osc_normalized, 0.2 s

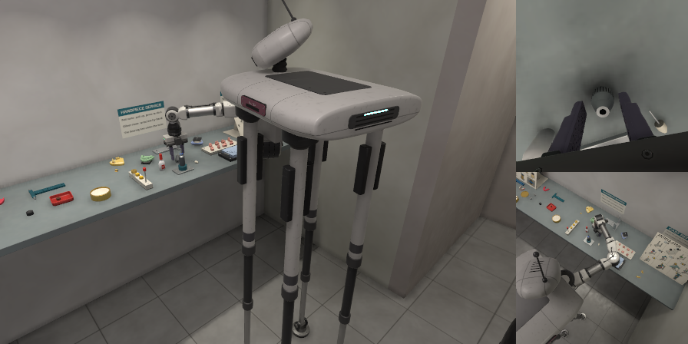R 753 211 882, -1 0 -100, 3 -100 0, 42. Base. Camera -812 691 1595, 76 -47 -45, -52 -85 1

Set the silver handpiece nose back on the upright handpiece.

[0.002, 0.004, -0.075, 0.000, 0.000, 0.000, 0.24, 0.000, 0.000, 0.000]
